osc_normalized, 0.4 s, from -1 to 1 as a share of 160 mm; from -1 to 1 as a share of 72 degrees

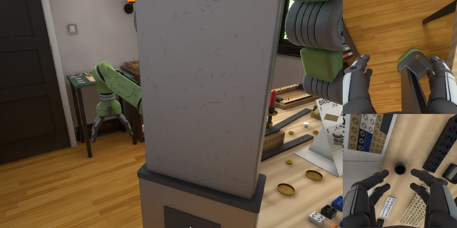R 508 -547 58, 0 0 -100, -18 -98 0, 47, tips 18 -31 146, 18 32 147, -18 32 147, -18 -31 147. L 128 463 128, 0 0 -100, 70 -71 0, 126, tips 18 74 147, 18 -74 147, -18 -74 147, -18 74 147. Base. Camera -569 -149 599, 83 40 -40, 43 -90 -2

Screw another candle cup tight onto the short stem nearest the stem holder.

[0.001, -0.004, -0.148, 0.001, -0.005, 0.000, 0.45, 0.000, 0.031, 0.000, 0.000, -0.039, 0.000, 0.000, -0.039, 0.000, 0.000, 0.039, 0.000, 0.000, 0.000, 0.000, 0.000, 0.000, 0.000, -1.00, 0.000, 0.000, 0.000, 0.000, 0.000, 0.000, 0.000, 0.000, 0.000, 0.000, 0.000, 0.000, 0.000, 0.000, 0.000]
